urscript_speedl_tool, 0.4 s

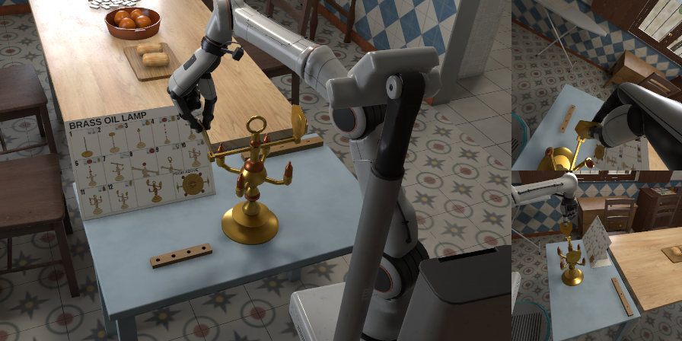R -96 825 1237, 23 97 -2, -95 21 -25, 0, tips 21 56 176, 23 75 178, 9 64 90, -14 61 80, -31 60 72. Camera 1975, 3 62 79, 100 -5 0

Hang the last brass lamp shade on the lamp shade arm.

speedl(in_tool([-0.001, 0.003, 0.012, 0.00, 0.00, 0.00]), a=5)
rq_move(255)
set_thumb([0.004, 0.002, -0.001])
set_index([0.000, 0.000, 0.000])
set_middle([0.000, 0.000, 0.000])
set_ring([0.000, 0.000, -0.003])
set_little([0.000, 0.000, 0.000])
